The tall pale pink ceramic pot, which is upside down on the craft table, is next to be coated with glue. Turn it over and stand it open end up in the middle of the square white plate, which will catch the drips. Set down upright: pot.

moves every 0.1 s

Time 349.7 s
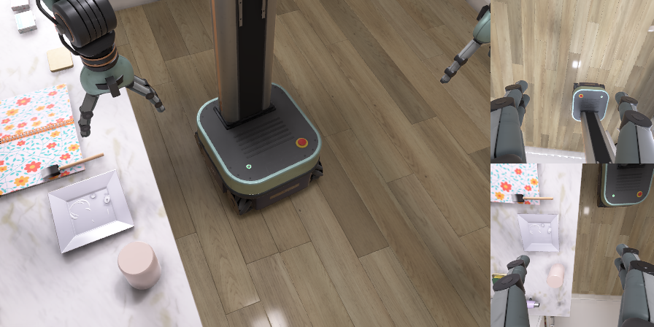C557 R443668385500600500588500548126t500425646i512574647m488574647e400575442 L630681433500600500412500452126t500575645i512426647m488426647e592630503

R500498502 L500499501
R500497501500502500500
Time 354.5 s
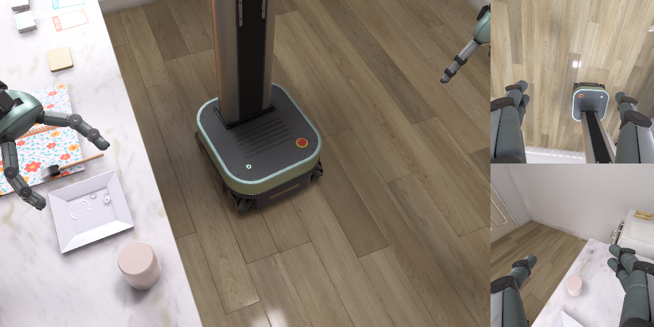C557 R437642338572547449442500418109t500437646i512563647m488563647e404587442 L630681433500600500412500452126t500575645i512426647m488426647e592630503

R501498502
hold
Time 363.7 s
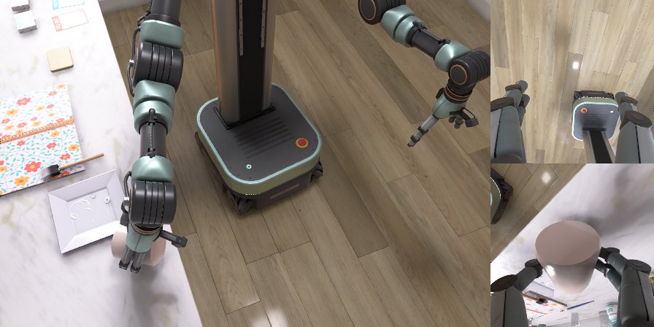C557 R448718339467594508477500403066t500454645i512537646m488538646e457664414 L630742433500600500412500452126t500575645i512426647m488426647e592691503

R503511503503496515500
R502511502502497511500
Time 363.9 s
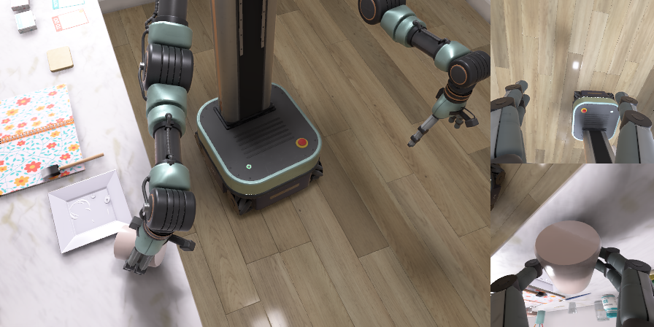C557 R449721339457590509479500402066t500454645i512537646m488538646e463664413 L630742433500600500412500452126t500575645i512426647m488426647e592691503

R500508502501498506500
R500504501
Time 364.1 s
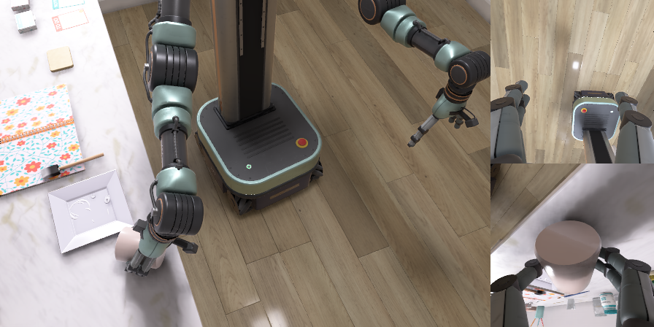C557 R448723339454588509481500402066t500454645i512537646m488538646e465664413 L630742433500600500412500452126t500575645i512426647m488426647e592691503

R500501502
hold
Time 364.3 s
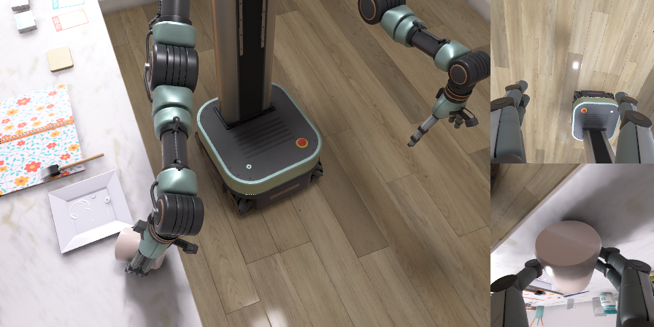C557 R448723339454588509481500402066t500454645i512537646m488538646e466664413 L630742433500600500412500452126t500575645i512426647m488426647e592691503

hold
hold
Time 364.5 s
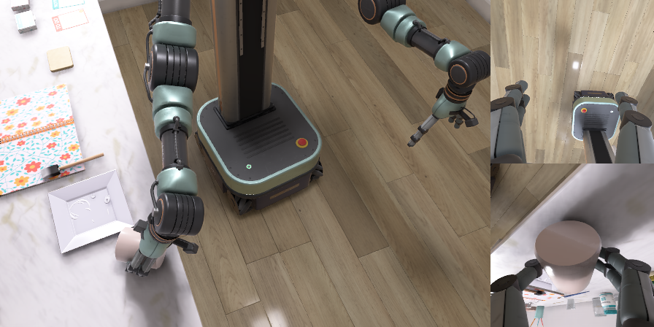C557 R449723339454588509481500402066t500454645i512537646m488538646e465664413 L630742433500600500412500452126t500575645i512426647m488426647e592691503

Rt500520498i500485498m500484498
Rt500507500i500495500m500495500
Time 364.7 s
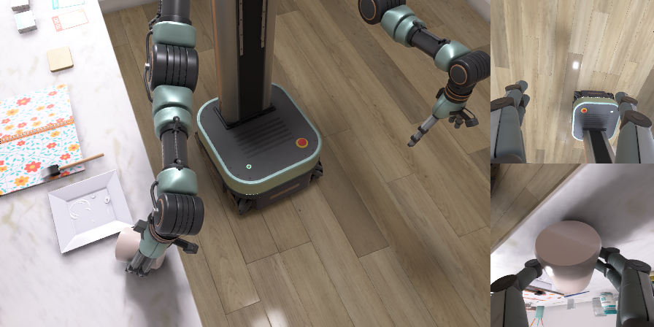C557 R449723339454588509481500402067t500454645i512538646m488538646e465664413 L630742433500600500412500452126t500575645i512426647m488426647e592691503

R500500501500501499500t500499500i500501500m500501500
R500500501499501498500t500498500i500502500m500502500
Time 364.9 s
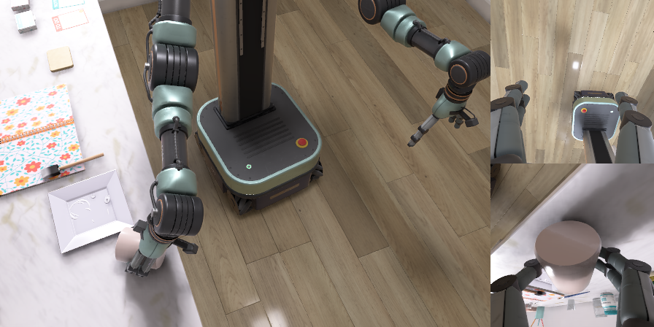C557 R449723339455589510480500402070t500453645i512539647m488540647e466664413 L630742433500600500412500452126t500575645i512426647m488426647e592691503

R499499502499500496500t500497500i500503500m500503500
R498499502499500494500t500496500i500504500m500504500
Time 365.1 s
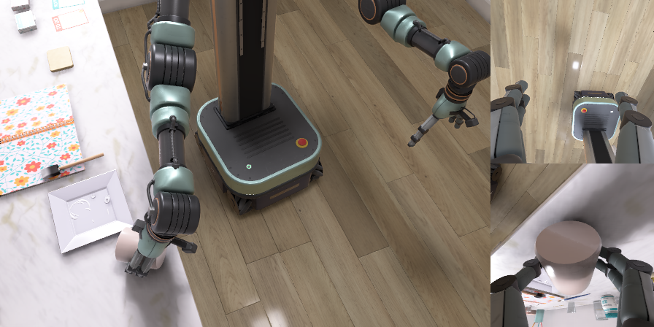C557 R449723339458590509480500402072t500451646i512540647m488541647e464664413 L630742433500600500412500452126t500575645i512426647m488426647e592691503

R498499502498500489500t500488500i500515500m500515500
R498497502496500484500t500491500m500513500
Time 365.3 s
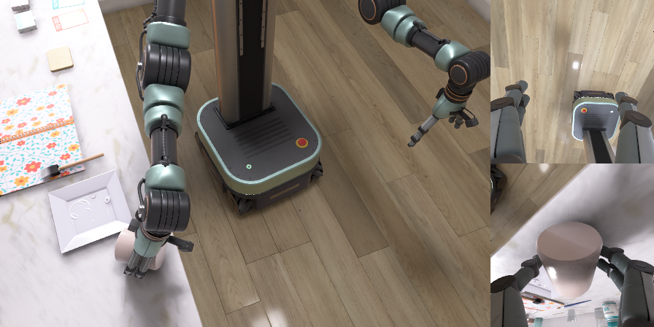C557 R448723339466594507480500402085t500445646i512547647m488548647e461665414 L630742433500600500412500452126t500575645i512426647m488426647e592691503

R497497503496500481500t500496500
R497497502496500480500
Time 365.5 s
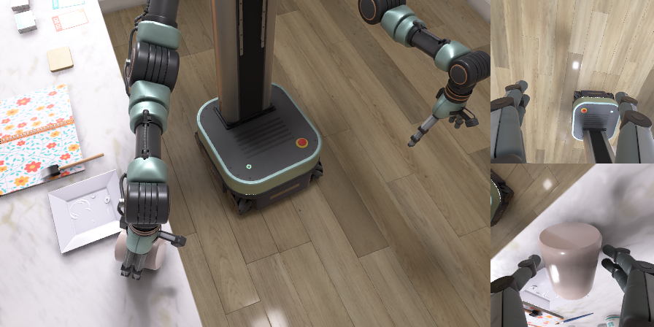C557 R448723339479598505480500402094t500443646i512554647m488554647e454666416 L630742433500600500412500452126t500575645i512426647m488426647e592691503

R497498502496500480500
R497498502496500480500
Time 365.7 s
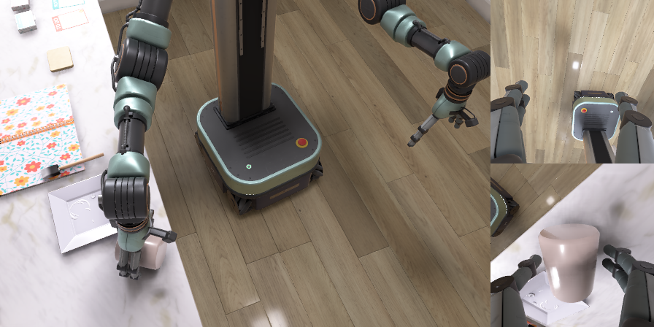C557 R448723340493600502480500402093t500444646i512554647m488554647e448666418 L630742433500600500412500452126t500575645i512426647m488426647e592691503

R498499502496500481500
R498498501496500481500
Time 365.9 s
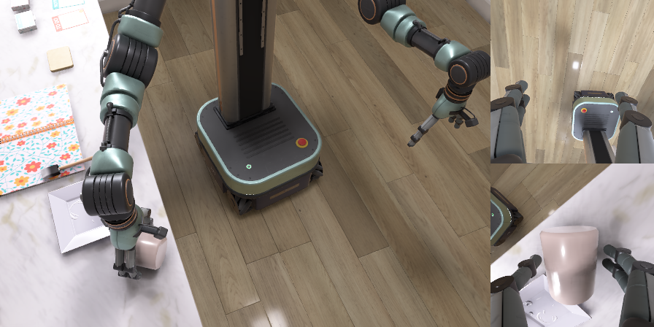C557 R448723339506600499480500402093t500444646i512555647m488554647e442666419 L630742433500600500412500452126t500575645i512426647m488426647e592691503

R497499502496500480500
R497499502496500480500t500501500i500499500m500499500
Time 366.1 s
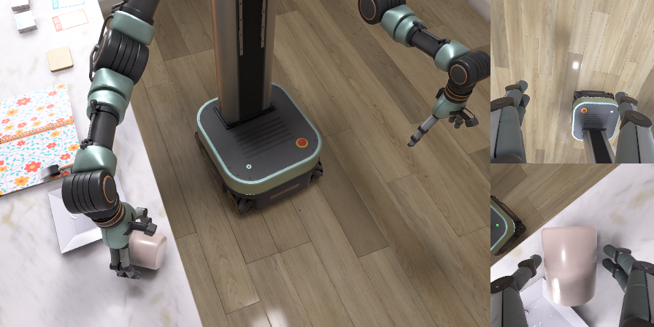C557 R447723339520598496480501402093t500444646i512555647m488554647e437664421 L630742433500600500412500452126t500575645i512426647m488426647e592691503

R498499502496500481500
R498499502496500481500t500503500i500497500m500497500
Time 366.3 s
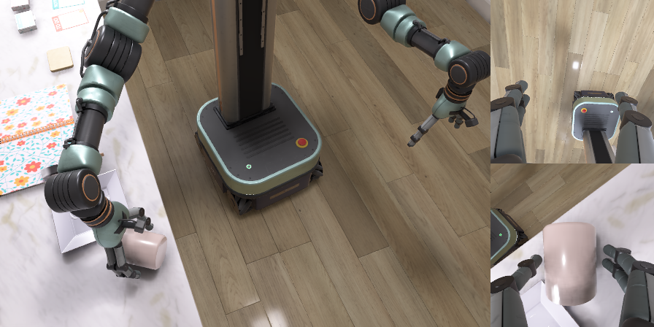C557 R447723339533594494480501402092t500445646i512554646m488554647e433663422 L630742433500600500412500452126t500575645i512426647m488426647e592691503

R498500502496500481500t500505500
R498500502496501481500t500503500i500497500m500497500
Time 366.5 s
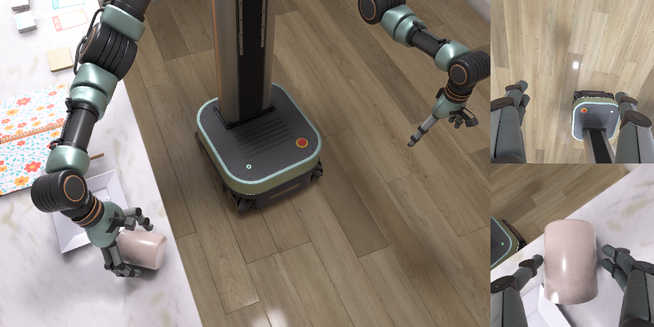C557 R447723340546588491480501402088t500448646i512552646m488552647e431662423 L630742433500600500412500452126t500575645i512426647m488426647e592691503

R499499502496500484500t500510500i500489500m500489500
R499499502497500489500t500509500i500488500m500488500
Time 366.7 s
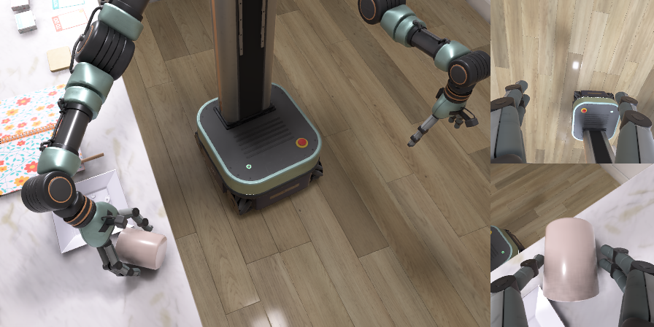C557 R447723340555583489480500402079t500452646i512548646m488547647e430661423 L630742433500600500412500452126t500575645i512426647m488426647e592691503

Rt500508500i500488500m500488500
Rt500496500i500499500m500499500
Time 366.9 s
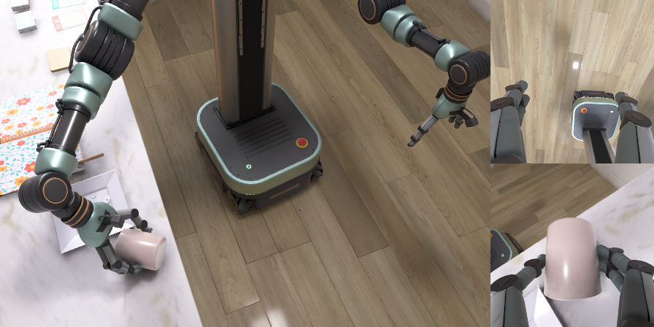C557 R446723340557581488480500402070t500455646i512543647m488541647e430661423 L630742433500600500412500452126t500575645i512426647m488426647e592691503

R501498501500500500500t500505500i500494500m500495500
Rt500516499i500487499m500489499
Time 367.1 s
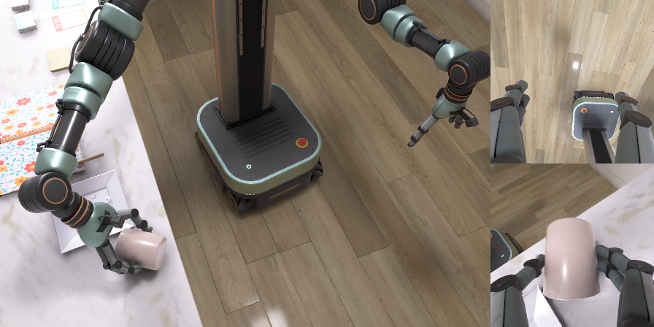C557 R447723339557581489480500402070t500454646i512542647m488541647e430661423 L630742433500600500412500452126t500575645i512426647m488426647e592691503

R501499502t500526496i500479497m500480497
hold
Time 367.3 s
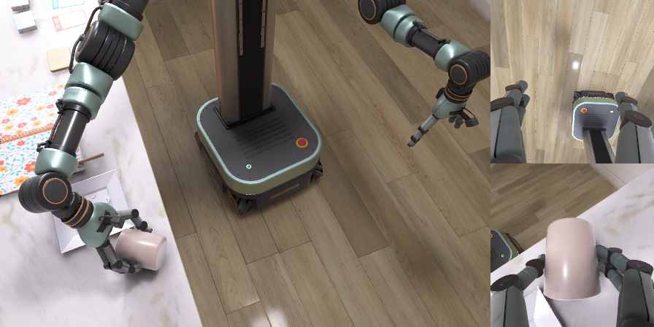C557 R447723340557581489480500402067t500456646i512541647m488539646e430661423 L630742433500600500412500452126t500575645i512426647m488426647e592691503

Rt500525495i500477496m500479496
Rt500525495
R500498502
R501492502500500501500
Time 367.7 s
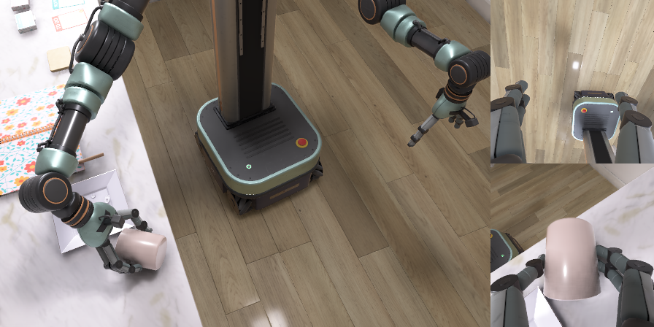C557 R447723340557581489480500402067t500456645i512541646m488539646e430661423 L630742433500600500412500452126t500575645i512426647m488426647e592691503

R501485502501499504500
R500479502501498509500
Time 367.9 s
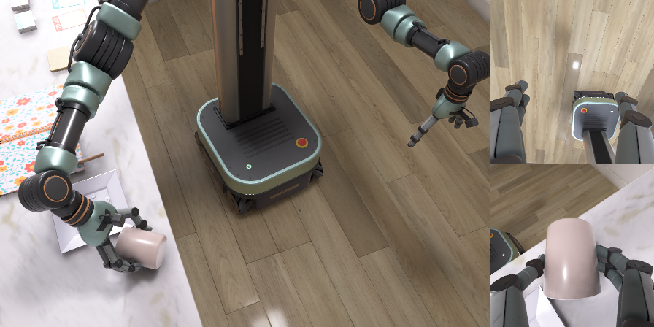C557 R447722340556582489480501402067t500456645i512541646m488539646e429661424 L630742433500600500412500452126t500575645i512426647m488426647e592691503

R498478504502497515500
R496481506503496517500
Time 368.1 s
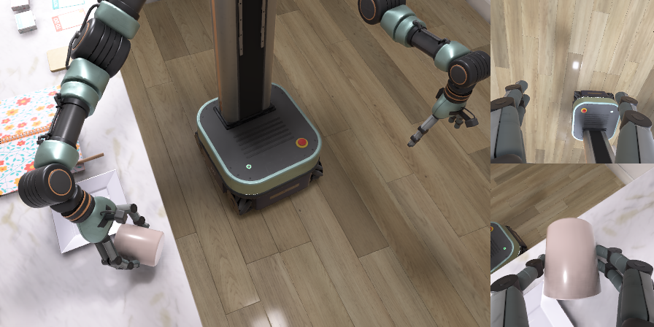C557 R446717340547588492482500402067t500456645i512541646m488539646e427660424 L630742433500600500412500452126t500575645i512426647m488426647e592691503

R494484508503495518500
R492489509503495518500
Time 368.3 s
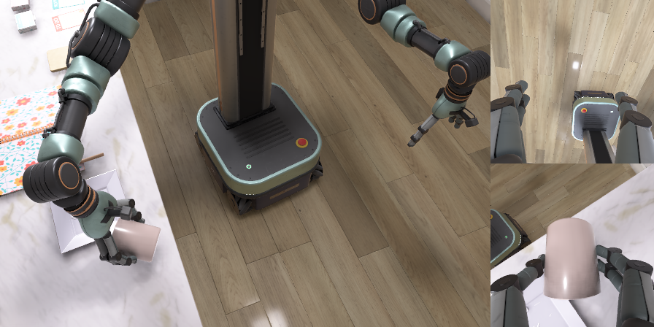C557 R445715341536593495486500401067t500456645i512541646m488539646e427660424 L630742433500600500412500452126t500575645i512426647m488426647e592691503

R489491511502494518500
R487492513501494517500
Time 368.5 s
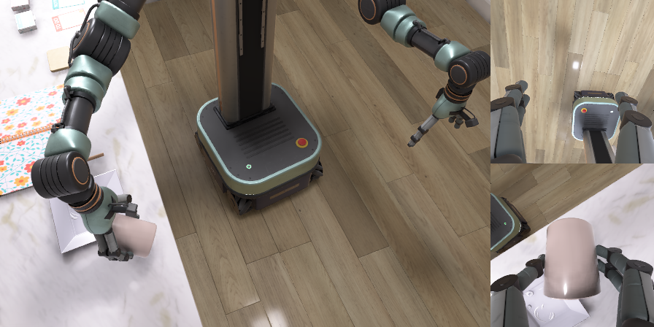C557 R442713343523597498490500401067t500456645i512541646m488539646e427660424 L630742433500600500412500452126t500575645i512426647m488426647e592691503

R485492515501493517500
R484492516501493518500
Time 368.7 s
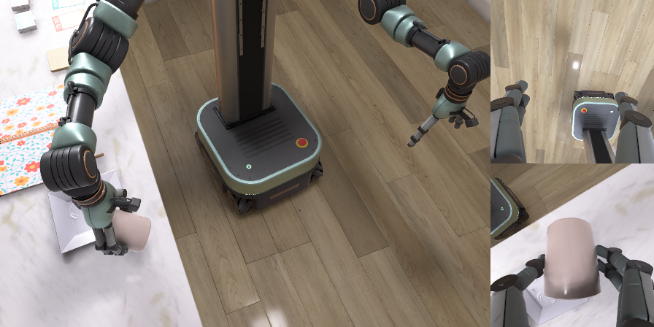C557 R439712346511599499495500400067t500456645i512541646m488539646e426661426 L630742433500600500412500452126t500575645i512426647m488426647e592691503

R485493515501493517500
R486495515500492517500
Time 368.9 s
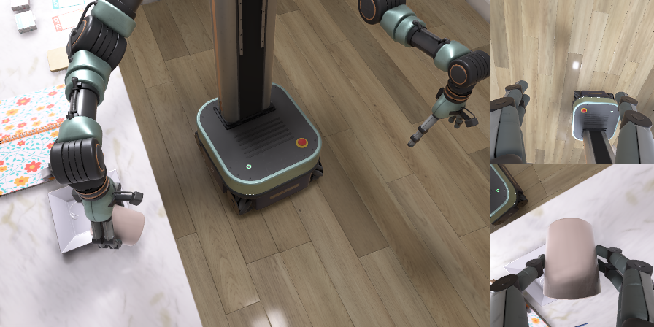C557 R436711348501600500498500400067t500456645i512541646m488539646e424661427 L630742433500600500412500452126t500575645i512426647m488426647e592691503

R486496516500491517500
R485496516499491517500
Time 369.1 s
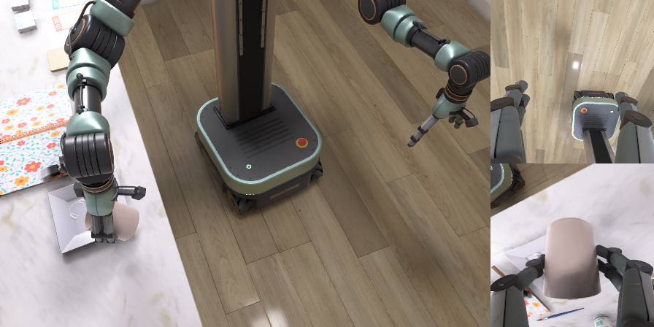C557 R432711352486599499506500400067t500456645i512541646m488539646e423662430 L630742433500600500412500452126t500575645i512426647m488426647e592691503

R484496516498491517500
R485497516498490516500
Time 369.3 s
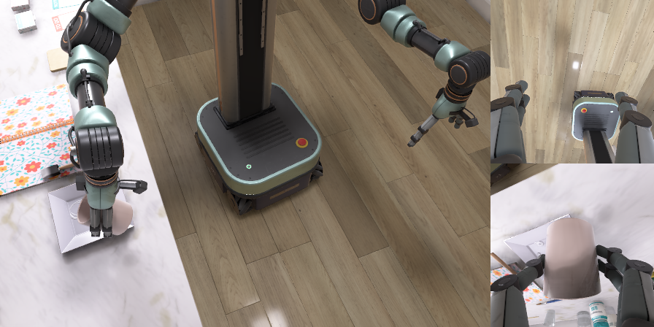C557 R428710355474597497513500401067t500456645i512541646m488539646e420662433 L630742433500600500412500452126t500575645i512426647m488426647e592691503

R486498515498490515500
R486498515497490515500
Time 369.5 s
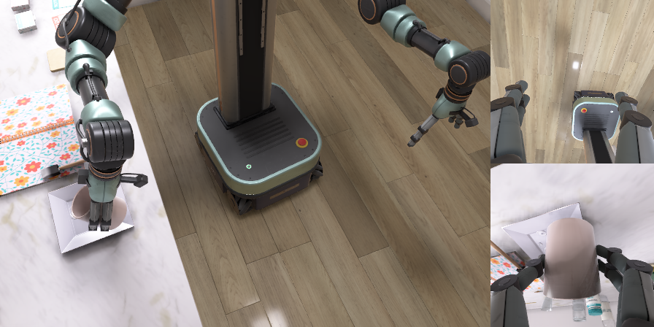C557 R425710358464593493520500402067t500456645i512541646m488539646e416662436 L630742433500600500412500452126t500575645i512426647m488426647e592691503

R486499515496490515500
R487499514496490515500
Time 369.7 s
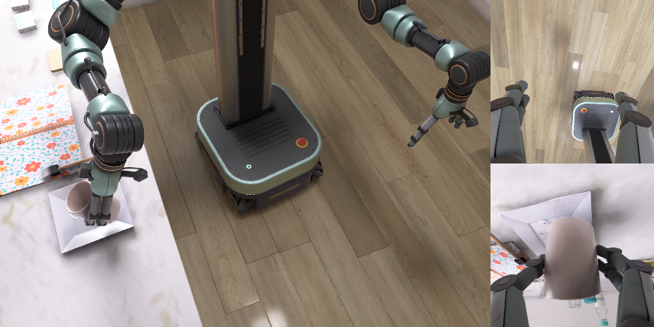C557 R421710360455588487527500404067t500456645i512541646m488539646e412660439 L630742433500600500412500452126t500575645i512426647m488426647e592691503

R489500513495489514500
R490502513495489514500
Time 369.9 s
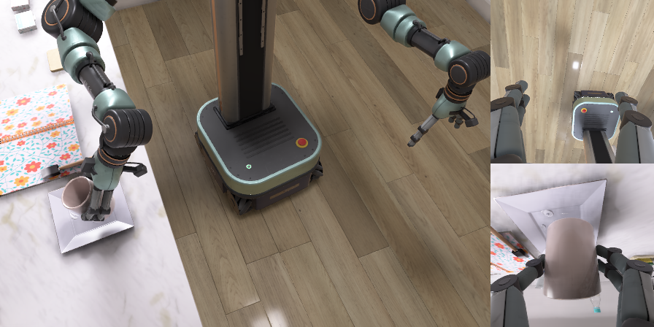C557 R419710362447582480535500406067t500456645i512541646m488539646e409658442 L630742433500600500412500452126t500575645i512426647m488426647e592691503

R492503511495489514500
R494505509494489513500
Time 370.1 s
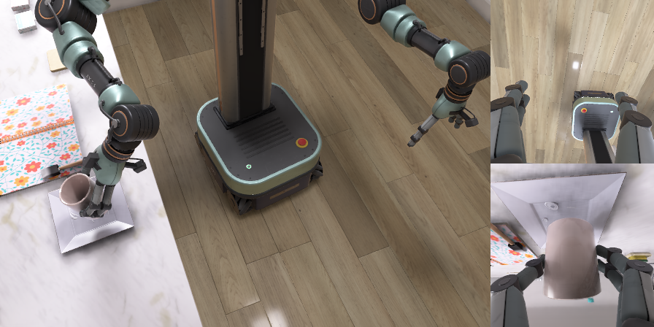C557 R417711364441576473542500409067t500456645i512541646m488539646e406656445 L630742433500600500412500452126t500575645i512426647m488426647e592691503

R495507508493488513500
R496510507493488512500
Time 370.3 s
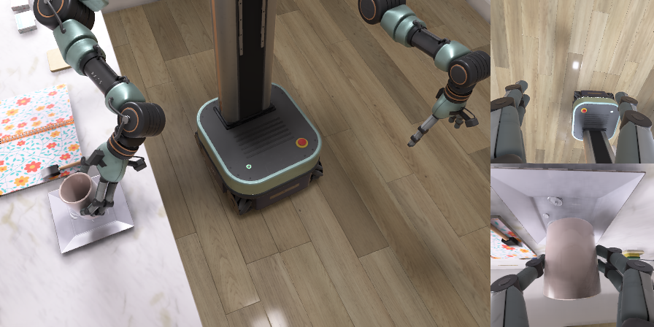C557 R415713365437569464550500413067t500456645i512541646m488539646e405656448 L630742433500600500412500452126t500575645i512426647m488426647e592691503

R498513506493488511500
R499512504495492507500
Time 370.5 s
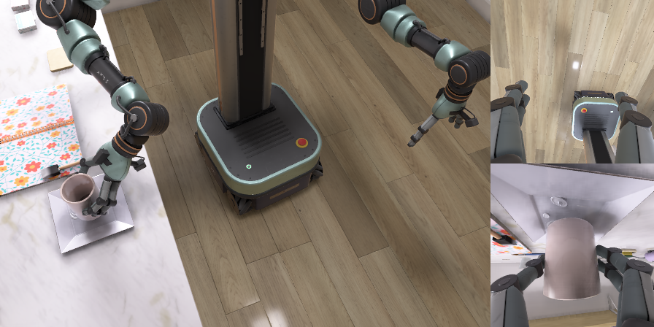C557 R415716366435561455557501418067t500456645i512541646m488539646e404659453 L630742433500600500412500452126t500575645i512426647m488426647e592691503

R500509503
R501504501
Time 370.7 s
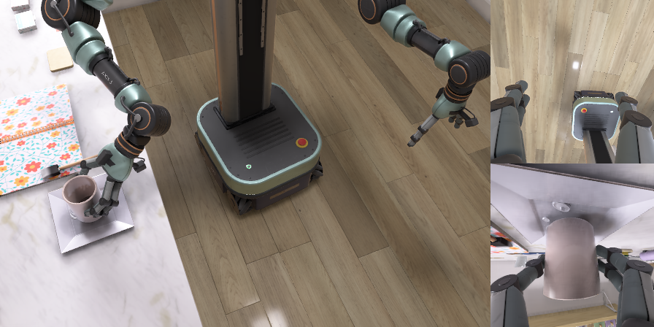C557 R415717366435559452559500420067t500456645i512541646m488539646e405662455 L630742433500600500412500452126t500575645i512426647m488426647e592691503

R501501501
hold
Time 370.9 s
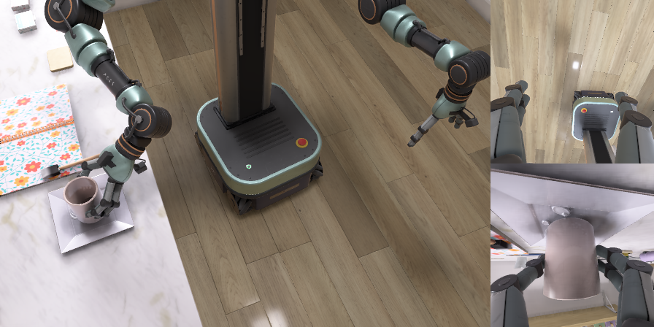C557 R415719366435559452559500420067t500456645i512541646m488539646e406664455 L630742433500600500412500452126t500575645i512426647m488426647e592691503

hold
hold
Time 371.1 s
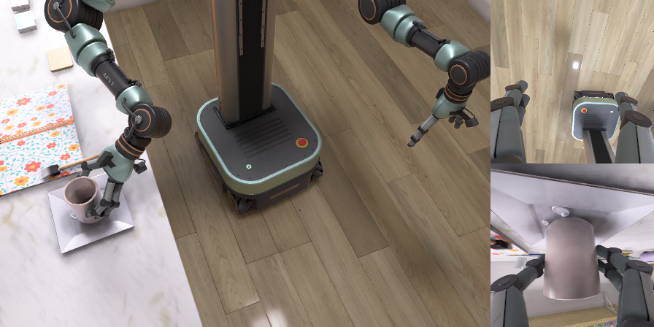C557 R415719366435559452559500420067t500456645i512541646m488539646e406663455 L630742433500600500412500452126t500575645i512426647m488426647e592691503

hold
hold
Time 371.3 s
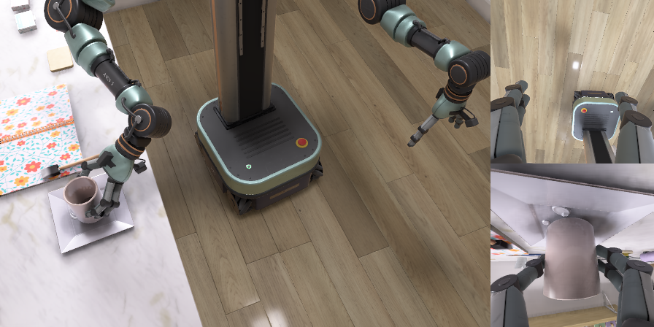C557 R415719366435559452559500419067t500456645i512541646m488539646e406663455 L630742433500600500412500452126t500575645i512426647m488426647e592691503

hold
R500499501
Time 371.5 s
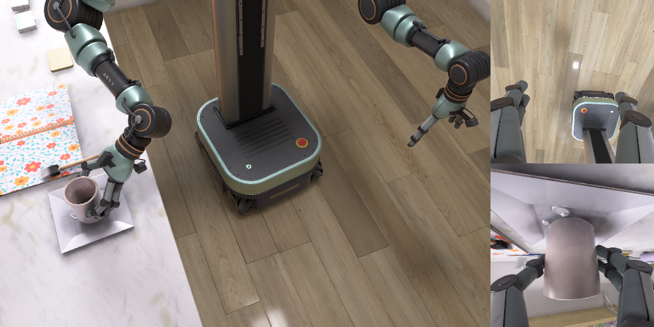C557 R415719366435559452559500419067t500456645i512541646m488539646e406663455 L630742433500600500412500452126t500575645i512426647m488426647e592691503

R500501501
R500503501
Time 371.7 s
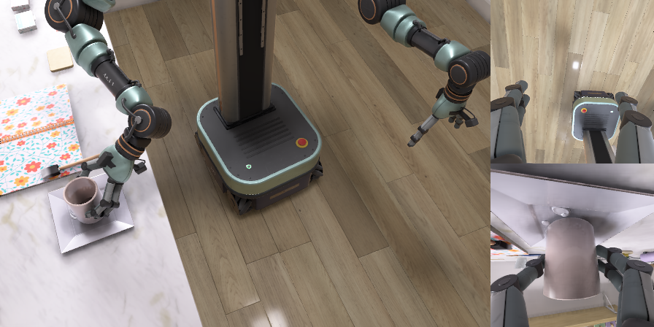C557 R415719366435559452559500420067t500456645i512541646m488539646e406664456 L630742433500600500412500452126t500575645i512426647m488426647e592691503

R499504501
R499504501
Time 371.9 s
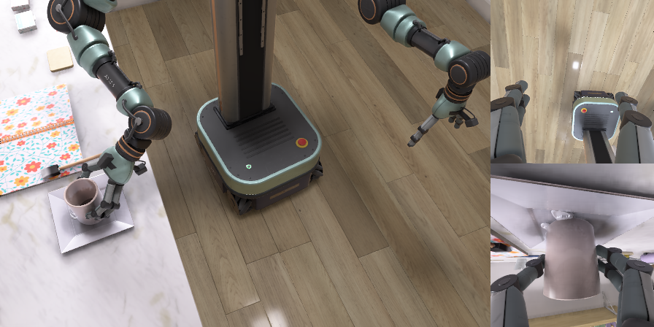C557 R414720366435559452559500419067t500456645i512541646m488539646e407665456 L630742433500600500412500452126t500575645i512426647m488426647e592691503

R500503501
R500498502
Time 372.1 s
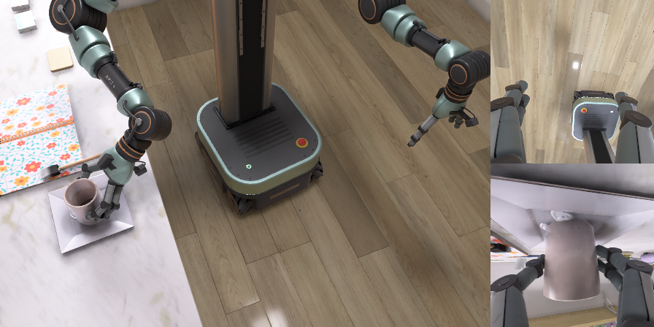C557 R414721366435559452559500419067t500456645i512540646m488539646e407666456 L630742434500600500412500452126t500575645i512426647m488426647e592691503

hold
R500498501
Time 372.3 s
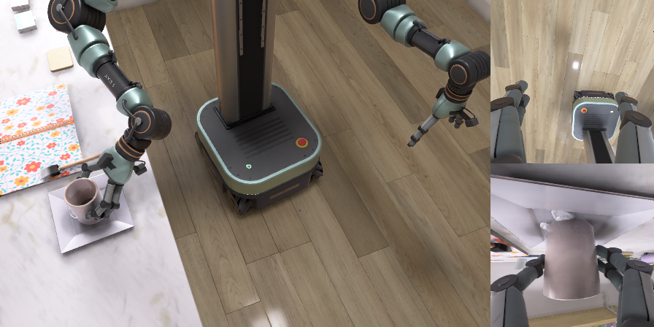C557 R414720366435559452559501419067t500456645i512540646m488539646e407665456 L630742433500600500412500452126t500575645i512426647m488426647e592691503

hold
hold
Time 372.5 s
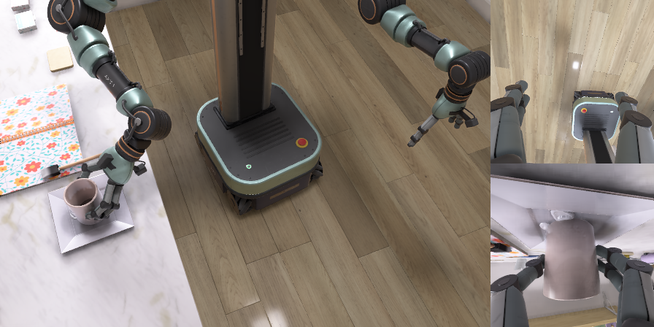C557 R414720366435559452559500419067t500456645i512540646m488539646e407665456 L630742433500600500412500452126t500575645i512426647m488426647e592691503

hold
R500499501t500523496i500480497m500482497
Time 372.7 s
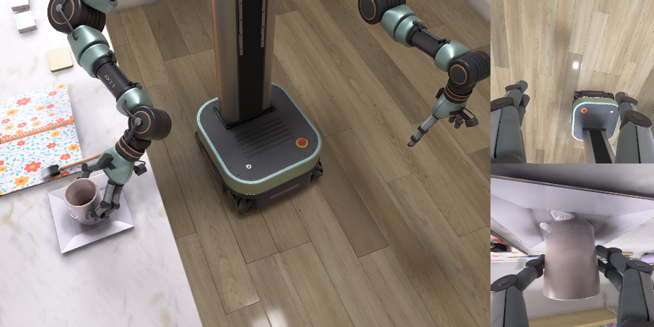C557 R414720366435559452559500419067t500456645i512540646m488539646e407665456 L630742433500600500412500452126t500575645i512426647m488426647e592691503

Rt500511499i500491499m500492499
Rt500499500i500501500m500501500
